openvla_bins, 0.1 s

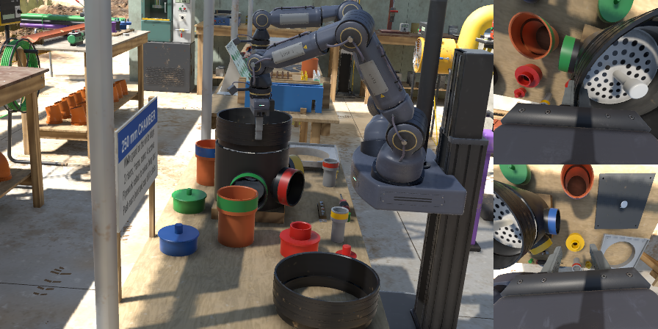R 42 -306 2169, -5 95 30, -12 -30 95, 54. L 36 -92 1837, -3 95 31, -11 -31 95, 6. Base. Camera 1420, 4 -95 -30

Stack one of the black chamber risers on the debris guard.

128 128 128 128 128 128 125 128 130 129 128 128 128 2 128 128 128
